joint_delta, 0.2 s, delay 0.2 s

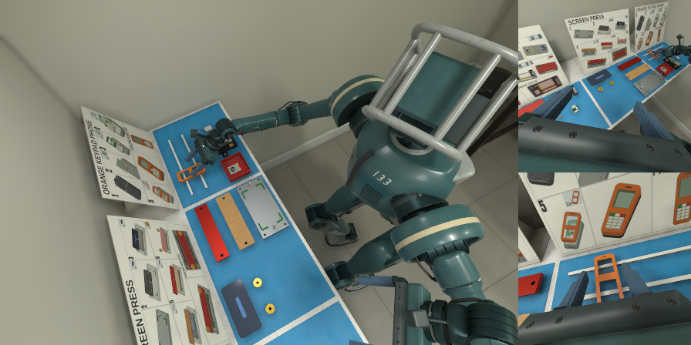R joints 29 37 -16 90 -138 53 0, 638 -316 52, 80 19 -57, 23 -97 0, 60. L joints -23 69 86 141 -67 93 11, 280 321 332, 71 -34 -62, -49 -87 -8, 110. Torso joints 329. Base. Camera 430 344 988, -4 -51 -86, -97 22 -9

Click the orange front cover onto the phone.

R498495499491499487495500 B500500500
